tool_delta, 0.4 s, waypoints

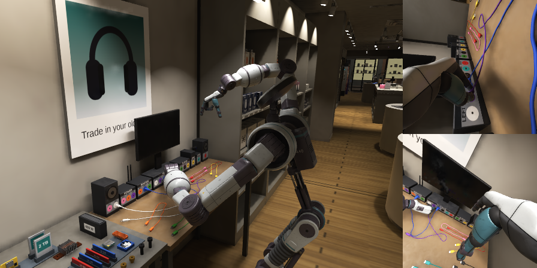R 67 326 1907, 0 100 0, -86 0 51, 85, tips 21 -14 152, 22 129 153, 8 55 93. L -248 776 1815, -63 65 43, -47 12 -87, 0, tips 20 -44 153, 24 -71 156, 8 -56 79. Base. Camera 835, 0 24 97, 100 -1 0

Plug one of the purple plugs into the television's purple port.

R500500500500500500501t500500500i500500500m500500500 L498499502500500500500t501490497i502511497m500500500 B500500500
